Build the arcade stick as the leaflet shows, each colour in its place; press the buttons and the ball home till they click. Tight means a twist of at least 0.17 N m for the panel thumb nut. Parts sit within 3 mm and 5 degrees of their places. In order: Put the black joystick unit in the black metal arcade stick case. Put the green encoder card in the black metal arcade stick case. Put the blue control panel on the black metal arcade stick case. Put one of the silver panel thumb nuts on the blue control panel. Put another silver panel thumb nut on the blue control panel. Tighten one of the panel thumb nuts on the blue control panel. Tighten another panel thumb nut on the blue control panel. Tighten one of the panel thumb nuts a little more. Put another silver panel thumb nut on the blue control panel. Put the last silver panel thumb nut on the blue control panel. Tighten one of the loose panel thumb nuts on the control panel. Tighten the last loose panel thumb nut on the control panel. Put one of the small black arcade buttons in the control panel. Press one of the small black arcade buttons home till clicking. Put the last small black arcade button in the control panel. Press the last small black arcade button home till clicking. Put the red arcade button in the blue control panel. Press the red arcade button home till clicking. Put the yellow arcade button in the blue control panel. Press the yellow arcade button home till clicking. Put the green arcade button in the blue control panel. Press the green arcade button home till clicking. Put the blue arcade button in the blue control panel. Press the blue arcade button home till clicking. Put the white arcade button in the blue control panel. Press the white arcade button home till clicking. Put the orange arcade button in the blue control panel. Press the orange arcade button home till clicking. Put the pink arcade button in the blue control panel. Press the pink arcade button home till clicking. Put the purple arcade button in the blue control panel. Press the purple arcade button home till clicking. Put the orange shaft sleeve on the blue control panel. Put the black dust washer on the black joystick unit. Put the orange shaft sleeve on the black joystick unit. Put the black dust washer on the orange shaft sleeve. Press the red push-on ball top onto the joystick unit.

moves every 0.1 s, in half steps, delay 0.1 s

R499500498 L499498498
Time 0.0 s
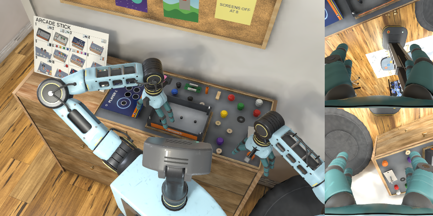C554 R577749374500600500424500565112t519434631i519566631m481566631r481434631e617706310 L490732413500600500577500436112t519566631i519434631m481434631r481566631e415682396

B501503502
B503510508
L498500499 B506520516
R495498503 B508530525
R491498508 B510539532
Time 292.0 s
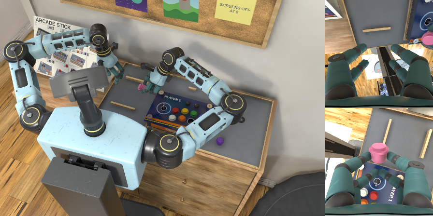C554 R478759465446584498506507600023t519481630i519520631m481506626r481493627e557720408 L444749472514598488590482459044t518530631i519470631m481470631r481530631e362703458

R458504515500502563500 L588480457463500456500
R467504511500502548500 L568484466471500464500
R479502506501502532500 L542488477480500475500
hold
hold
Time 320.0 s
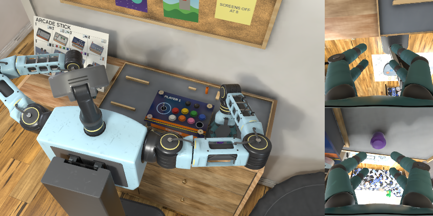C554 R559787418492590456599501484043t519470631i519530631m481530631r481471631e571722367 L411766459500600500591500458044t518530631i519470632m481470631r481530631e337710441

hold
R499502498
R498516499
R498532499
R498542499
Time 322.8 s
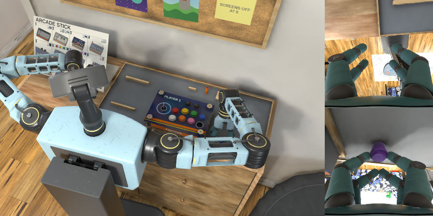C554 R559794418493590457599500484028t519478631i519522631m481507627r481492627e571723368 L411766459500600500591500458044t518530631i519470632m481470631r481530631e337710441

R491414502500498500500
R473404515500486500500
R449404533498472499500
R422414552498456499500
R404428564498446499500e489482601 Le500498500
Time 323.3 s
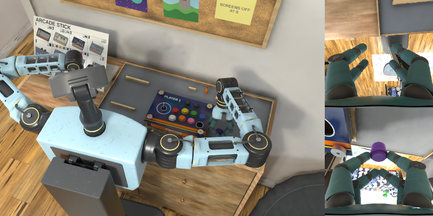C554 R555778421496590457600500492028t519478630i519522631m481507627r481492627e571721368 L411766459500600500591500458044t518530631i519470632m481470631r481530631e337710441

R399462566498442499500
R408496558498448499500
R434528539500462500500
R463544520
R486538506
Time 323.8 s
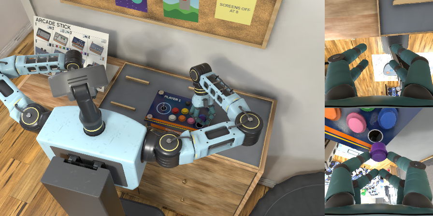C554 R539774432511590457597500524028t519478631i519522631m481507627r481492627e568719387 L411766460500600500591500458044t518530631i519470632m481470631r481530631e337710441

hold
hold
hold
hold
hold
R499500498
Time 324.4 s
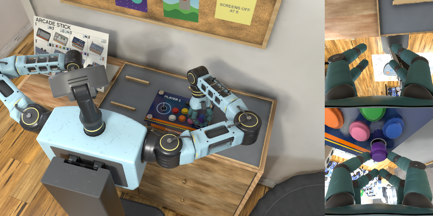C554 R538778433512590458596500527028t519478630i519522631m481507627r481492627e568721389 L411766459500600500591500458044t518530631i519470632m481470631r481530631e337710441

R499502498
R499504498
R499508498
R499512498
R499514498
R499516498
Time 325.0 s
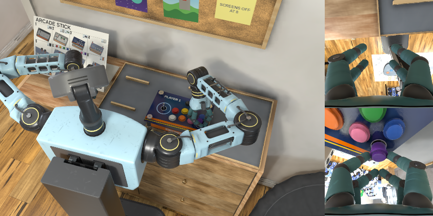C554 R538779433512590458596500527028t519478630i519522631m481507627r481492627e567721389 L411766459500600500591500458044t518530631i519470632m481470631r481530631e337710441

R501516498
R501514498
R499498498
hold
R498494501
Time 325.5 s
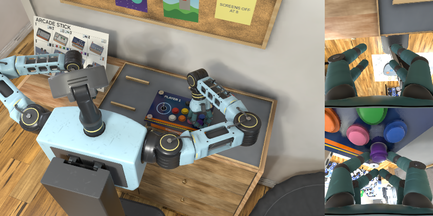C554 R538781432512590458596500526028t518478630i519522631m481507627r481492627e567722389 L411766459500600500591500458044t518530631i519470632m481470631r481530631e337710441

hold
hold
hold
hold
R501504498
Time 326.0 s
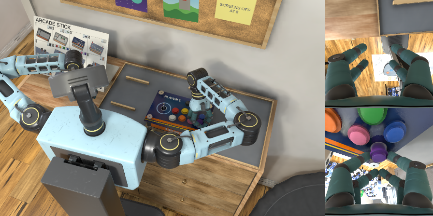C554 R538781433512590458596500527028t518478630i519522631m481507627r481492627e567722389 L411766459500600500591500458044t518530631i519470632m481470631r481530631e337710441

R501508498
R501510498
R499508498
Rt500508498
hold
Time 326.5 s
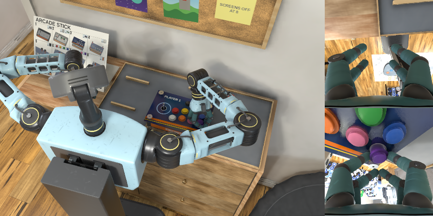C554 R538782433512590458596500526026t518480630i519522631m481507627r481492627e567722389 L411766459500600500591500458044t518530631i519470632m481470631r481530631e337710441

hold
Rt500506499i500487496
Rt500502500i500495499r500501500
Rt500499500i500501500m500501500r500499500
Rt500497500i500503500m500503500r500497500
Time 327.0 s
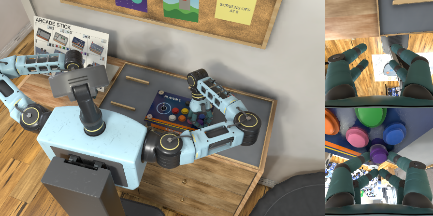C554 R538782433512590458596500526027t518480631i519523631m481507627r481492627e567722389 L411766459500600500591500458044t518530631i519470632m481470631r481530631e337710441

Rt500495500i500504500m500505501r500495501
Rt500492500i500506500m500515503r500486503
Rt500496500i500503500m500516503r500485503
Rt500498500i500501500m500514503r500487503
Rt500502500i500497500m500507502r500493502
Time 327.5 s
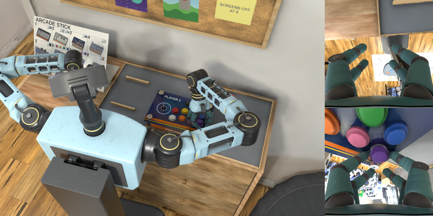C554 R538782433512590458596500527040t518472631i519529631m481519629r481481629e567722389 L411766459500600500591500458044t518530631i519470632m481470631r481530631e337710441

R499490498i500495499m500498500r500502500
R497482495t500503501i500497500m500498501r500502501
R497482495t500511500i500488500m500489500r500511500
Rt500511500m500489500r500511500
Rt500511500i500488500m500490500r500505500
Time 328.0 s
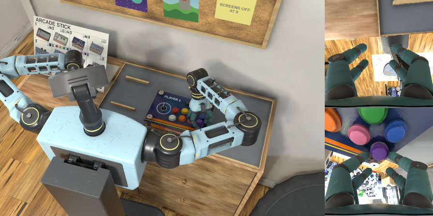C554 R538781432512590458596500527030t518477631i519523631m481521631r481479631e568722388 L411766459500600500591500458044t518530631i519470632m481470631r481530631e337710441

Rt500498499i500501499m500496500r500505500
Rt500503498i500494497m500499499r500502499
Rt500507497i500488495m500494497r500508497
R501498498t500512497i500483495m500489495r500512495
Rt500511497i500484495m500489495r500511495
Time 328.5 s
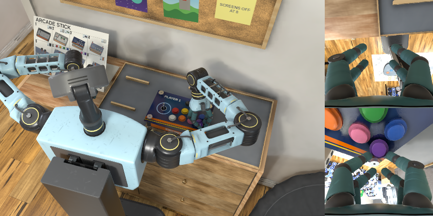C554 R538780432512590458596500527022t518481631i519520631m481512630r481488630e568722388 L411766459500600500591500458044t518530631i519470632m481470631r481530631e337710441

R501502498m500493497
R500508500t500510497i500485495m500494498
R500514500
R498518499
hold
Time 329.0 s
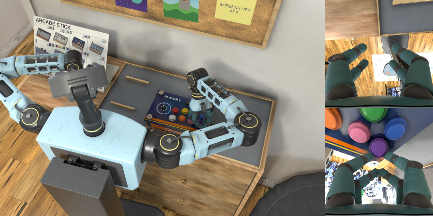C554 R538780432512590458596500527017t518484630i519517631m481506628r481494628e568722388 L411766459500600500591500458044t518530631i519470632m481470631r481530631e337710441

R499514502
hold
hold
R499510504
R499514504
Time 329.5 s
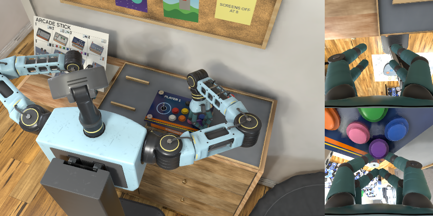C554 R538781431512590458596500527013t517486630i519516630m481506628r481494628e568722388 L411766459500600500591500458044t518530631i519470632m481470631r481530631e337710441

hold
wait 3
R498516506
R498518506
hold
hold
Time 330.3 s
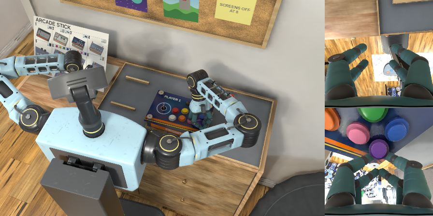C554 R538782431512590459596500527014t517486630i519516630m481506628r481494628e568722388 L411766459500600500591500458044t518530631i519470632m481470631r481530631e337710441

hold
R498508501t501505498i500489496m500495498r500505498
R499502498t500502499i500496499m500498499r500502499
R497500495t500499500i500501500m500501500r500499500
Rt500496500i500503500m500503500r500497500
R497500497t500495500i500505500m500505500r500495500
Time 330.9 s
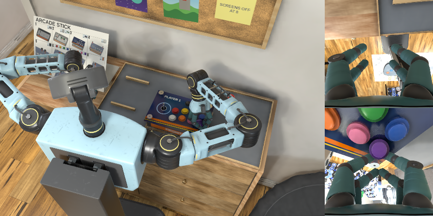C554 R538782431512590459596500527015t517486629i519517630m481507628r481493628e568722388 L411766459500600500591500458044t518530631i519470632m481470631r481530631e337710441

Rt501486501i500513500m500517502r500484502
Rt502485501i500514500m500517502r500483502
Rt501492501i500507500m500514502r500486502
Ri500500501m500508501r500492501
Rm500505501r500495501
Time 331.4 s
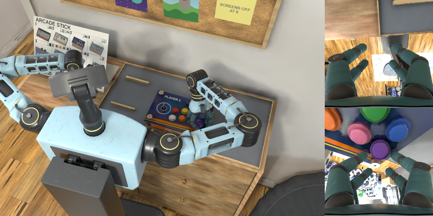C554 R538782431512590458596500527044t518470631i519531630m481523630r481477630e568722388 L411766459500600500591500458044t518530631i519470632m481470631r481530631e337710441

R501500498
Ri500499500
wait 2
R500498500494498498500
R499498504490498497500
R500496508481498494500e485494544
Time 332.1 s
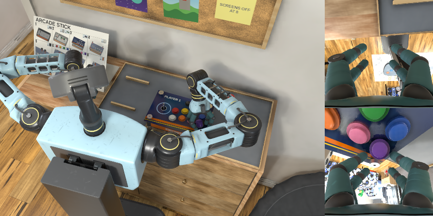C554 R538781431512589457596500527040t518471631i519528631m481528631r481472631e568722388 L411766459500600500591500458044t518530631i519470632m481470631r481530631e337710441

R499496512472498490500e475486564
R497494516464496487500e467480578
R495496517460496486500e458482586
R494498519460496488500e449474587 Le502496501
R495500517462496489500e444470586
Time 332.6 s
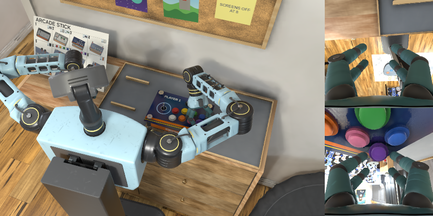C554 R538781434518578440596500529040t518471631i519528631m481528631r481472631e563720399 L411766459500600500591500458044t518530631i519470632m481470631r481530631e337710441

R496500513469496491500e448468572
R497498510478498491500e457476554
R499498504487498494500
hold
hold
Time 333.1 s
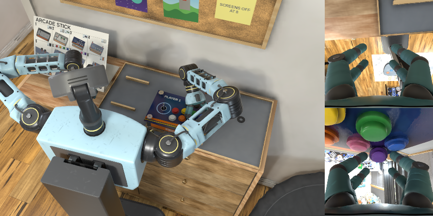C554 R537780436523564427595500530040t518471631i519528631m481528631r481472631e554715411 L411766459500600500591500458044t518530631i519470632m481470631r481530631e337709441

hold
hold
Rt501510500i500495500m500495500r500505500
R500498500e494492507
Rt500505500i500495500m500495500
Rt500498500i500499500m500495500r500505500
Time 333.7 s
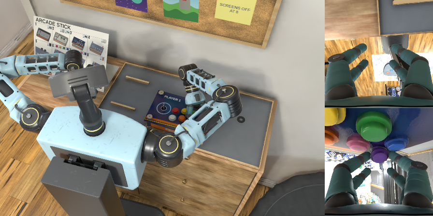C554 R537780436524564427595500531030t519479631i519525631m481524631r481476631e554715412 L411766459500600500591500458044t518530631i519470632m481470631r481530631e337709441

Rm500495500r500505500
Rt500502500i500498500m500499500r500501500
Rt500506499i500492498m500495498r500505498
Rt500510497i500486496m500490496r500510496
Rt500510497i500483495m500487496r500512496
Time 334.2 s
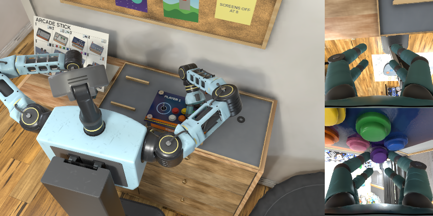C554 R537780436524564427595500531028t519479631i519524631m481518630r481481630e553714412 L411766459500600500591500458044t518530631i519470632m481470631r481530631e337709441

Ri500485495
Rt500510497i500484495m500494498r500506498
Rr500503499
Rr500501500
hold
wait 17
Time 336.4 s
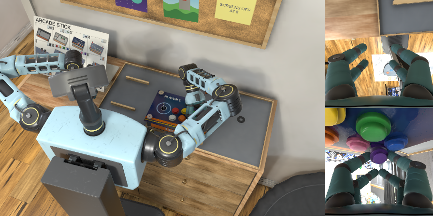C554 R537780436524564427595500531026t519480630i519523631m481507627r481492627e553714412 L411766459500600500591500458044t518530631i519470632m481470631r481530631e337709441

hold
hold
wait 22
R501490496502498501500
R502484494506496502500
R500482492516490503500
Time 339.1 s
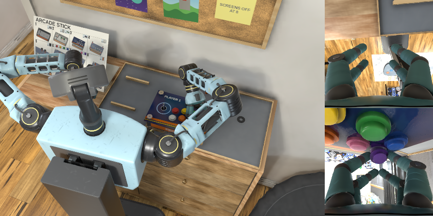C554 R537780436524564427595500531026t519480630i519523631m481507627r481492627e553714412 L411766459500600500591500458044t518530631i519470632m481470631r481530631e337709441

R501484488526482504500
R501490488536474506500
R502492486538470507500
R504496487537464509500
R503496488535460510500
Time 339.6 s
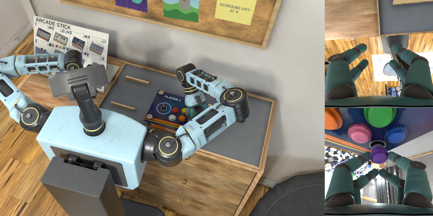C554 R538778435531577445590496544026t519480630i519523631m481507627r481492627e559710405 L411766459500600500591500458044t518530631i519470632m481470631r481530631e337709441

R505498491530458511500
R505498491526456512500
R504498493522454511500e524494447
R504500493519452512500e522496446
R506500495517450511500
